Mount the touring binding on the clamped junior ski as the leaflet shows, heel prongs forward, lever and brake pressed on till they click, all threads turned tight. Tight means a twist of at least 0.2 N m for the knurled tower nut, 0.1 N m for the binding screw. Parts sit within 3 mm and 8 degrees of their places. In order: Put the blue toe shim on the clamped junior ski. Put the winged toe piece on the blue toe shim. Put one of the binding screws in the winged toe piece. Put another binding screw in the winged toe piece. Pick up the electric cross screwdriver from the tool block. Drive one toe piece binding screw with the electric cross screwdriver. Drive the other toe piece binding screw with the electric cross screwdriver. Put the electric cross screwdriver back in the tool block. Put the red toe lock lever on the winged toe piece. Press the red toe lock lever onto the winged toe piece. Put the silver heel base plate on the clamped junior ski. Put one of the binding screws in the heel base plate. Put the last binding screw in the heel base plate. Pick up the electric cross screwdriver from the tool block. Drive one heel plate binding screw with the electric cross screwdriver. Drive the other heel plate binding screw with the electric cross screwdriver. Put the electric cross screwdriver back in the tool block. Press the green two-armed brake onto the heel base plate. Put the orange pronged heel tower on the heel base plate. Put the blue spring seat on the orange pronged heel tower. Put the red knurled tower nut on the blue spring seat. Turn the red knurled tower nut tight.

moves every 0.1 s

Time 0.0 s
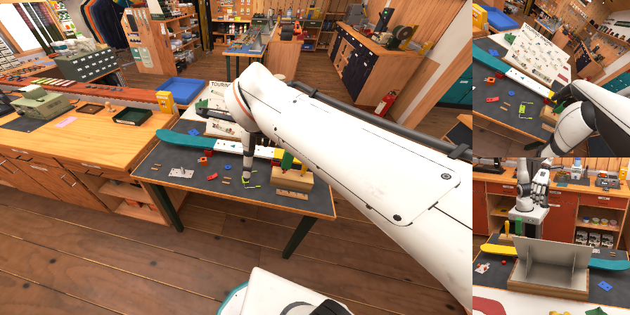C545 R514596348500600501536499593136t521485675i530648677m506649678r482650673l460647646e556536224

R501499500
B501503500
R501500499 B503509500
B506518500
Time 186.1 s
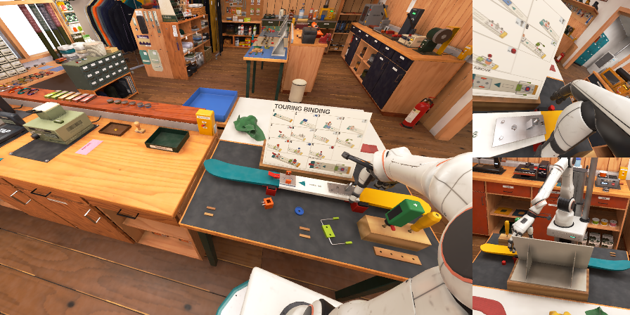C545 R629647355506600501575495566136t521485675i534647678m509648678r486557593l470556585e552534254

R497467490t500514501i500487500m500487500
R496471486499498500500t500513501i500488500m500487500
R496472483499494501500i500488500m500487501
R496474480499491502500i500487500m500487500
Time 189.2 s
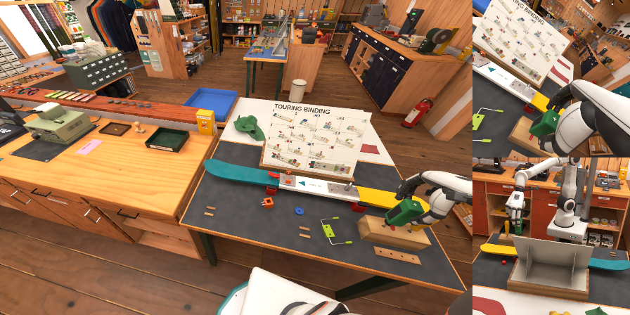C545 R636626318500600499528500596063t521525677i534608678m509608678r486557594l470556585e542533242

R500519499
R499509499
hold
hold
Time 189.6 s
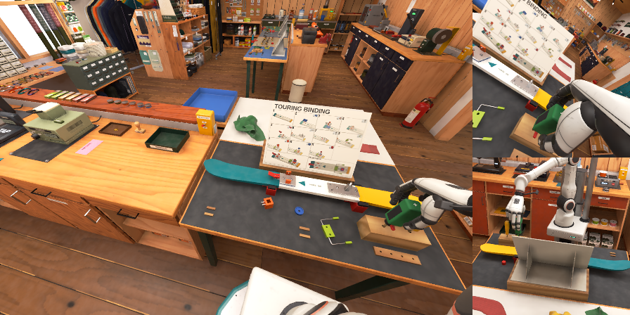C545 R636631317501600500528500596063t521525677i534608678m509608678r486557594l470556585e543533243

R500499500t500504500i500496500m500498500
Rt500506500i500494500m500495500
Rt500506500i500494500
Rt500505500i500494500m500495500
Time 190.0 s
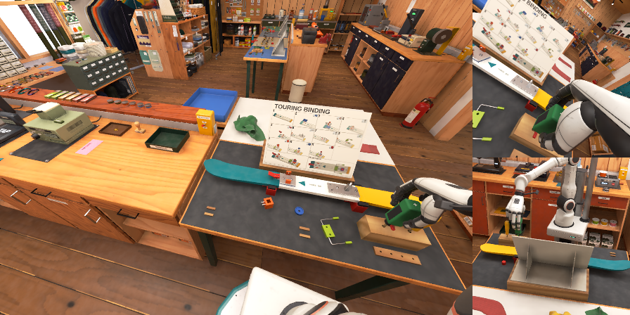C545 R636631317501600500528500596053t521529677i534603678m509604678r486557594l470556585e543533243

Rt500505500i500494500m500495500
Ri500494500m500495500
Rt500505500i500494500m500495500
Rt500505500i500499500m500495500
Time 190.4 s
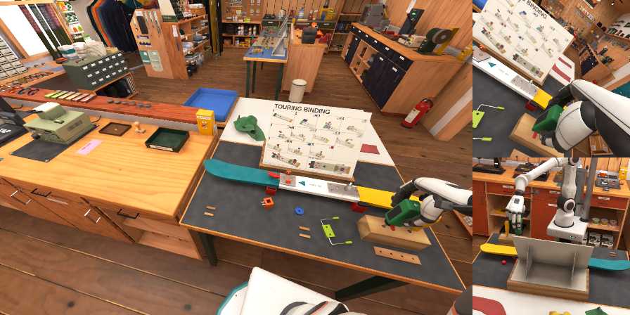C545 R636631317501600500528500596042t521534677i534597678m509598678r486557594l470556585e543533243

Rt500505499m500495500
Rt500501499i500498499m501500500
Rt501515497i499489498m500494498r500500498l500500498
Rt503530492i498482496m499487495r500500496l501500496
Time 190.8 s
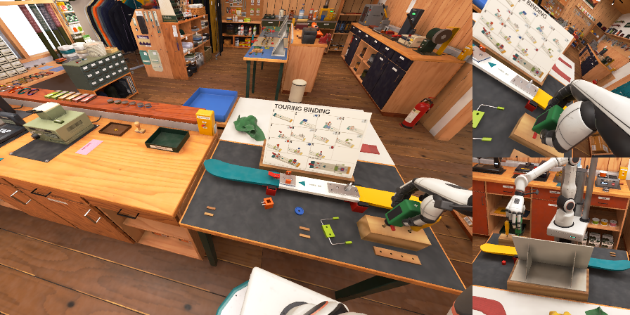C545 R636631317501600500528500596039t521536677i534595678m509596678r486557594l470556584e543533243

Rt504542486i497478494m499481493r500500496
Rr500500496l501501496
Rt504541485i497478493m499481492r500500496l501501496
Rr500500496
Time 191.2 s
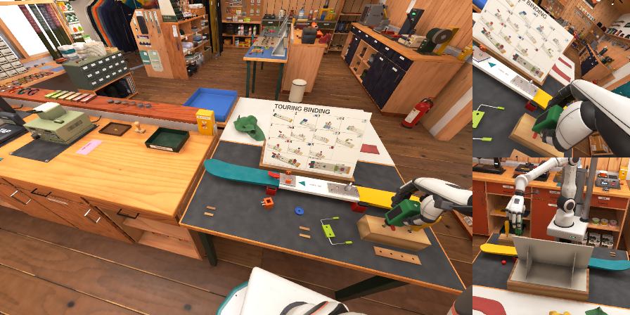C545 R636631317501600500528500596036t521538677i534594678m509595678r486557587l470557578e543533243

Rr500501496l500501497
R500497500r500501496l500501497
R500483500
R500467500t505541485r499501496l500501497
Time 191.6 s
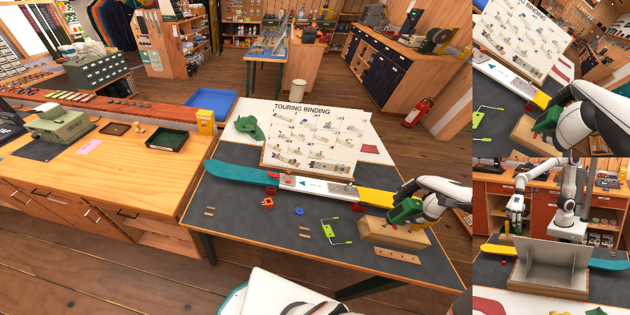C545 R636629317500600500528500596035t521538677i534594678m509595678r486558583l470558575e542533243

R499453501
R496449505499499500500
R487458520i496477493r500502498l500501499
R478472536499499500500
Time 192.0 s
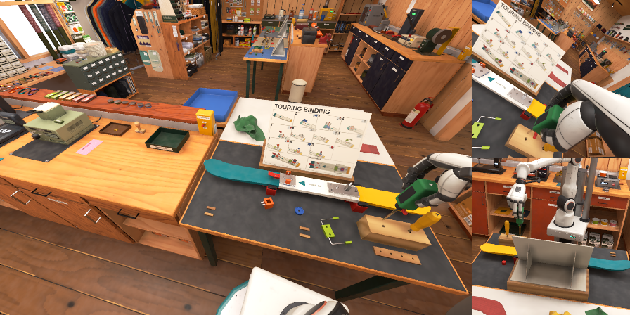C545 R632608324501600499528501596035t521538677i534594678m509595678r486559580l469559573e538533241

R472482544500498500500
R471488545r499502499
R470492545501499500500
R470495545500498499500
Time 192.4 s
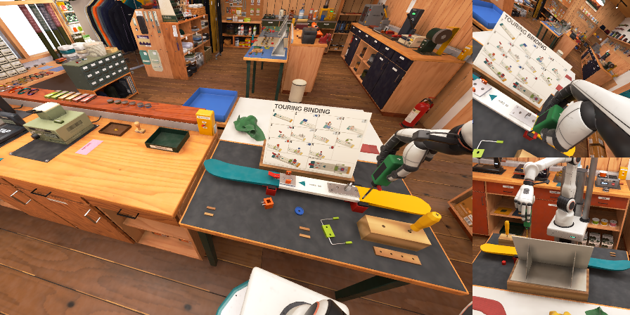C545 R620604343502600498525502597035t521538677i533595678m508595678r485561579l469559573e541533240

R470500545
R474505542501498500500
R482512530
R490516517
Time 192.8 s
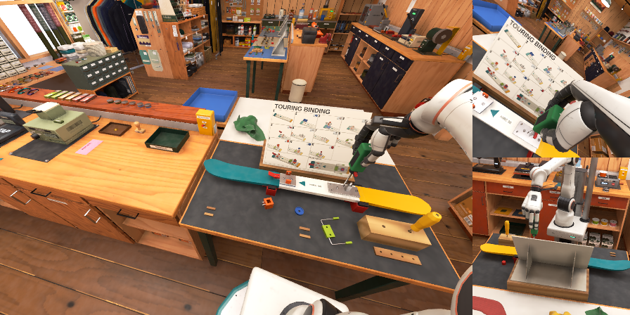C545 R611607358503600497523503597035t521538676i533595678m508595678r485561579l469559573e545533244

R495512507
R499503501502500500500
hold
hold
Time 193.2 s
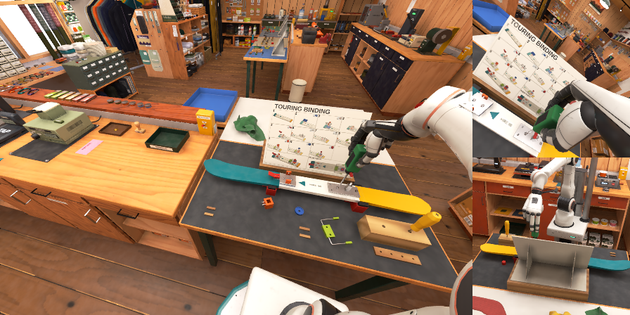C545 R610610360502600498523501597035t521538677i533595678m508595678r485561579l469559573e546533245

hold
hold
R500502498501500501500
R501505498501500502500
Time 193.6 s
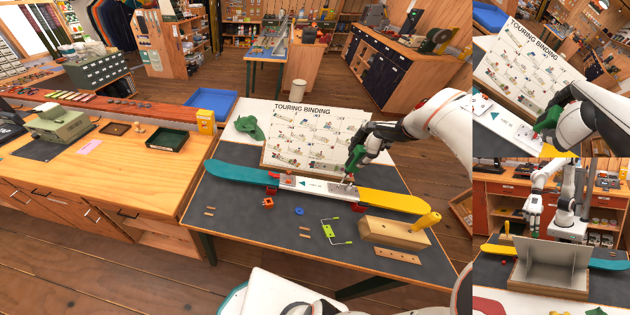C545 R610611360502600499523501597035t521538676i533595678m508595678r485561579l469559573e546533245

R501504498
R501502499
R500501499
R500502499
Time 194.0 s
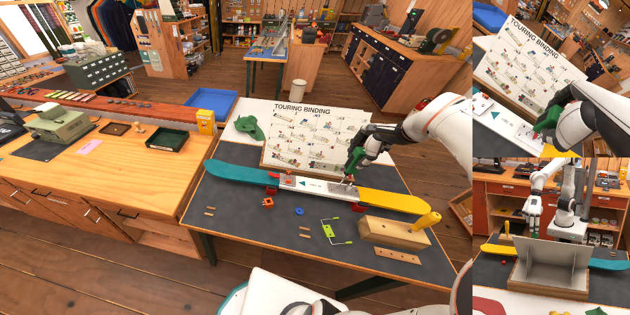C545 R610613360501600499523501597035t521538677i533595678m508595678r485561579l469559573e546533245

R500502499
R500503499
R500505499
R499506499
hold
